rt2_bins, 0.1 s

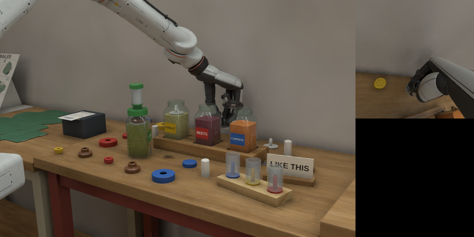R 693 -481 73, 5 -7 -100, 61 -79 8, 0, tips 21 54 177, 34 75 179, 9 74 178, -14 58 88, -30 57 80. Base. Camera -568 -696 393, 93 27 -24, 27 -96 -3

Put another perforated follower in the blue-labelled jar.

0 122 125 142 127 128 137 255 128 128 128 128 128 128 128 128 128 128 128 128 128 128 128 128 128 128
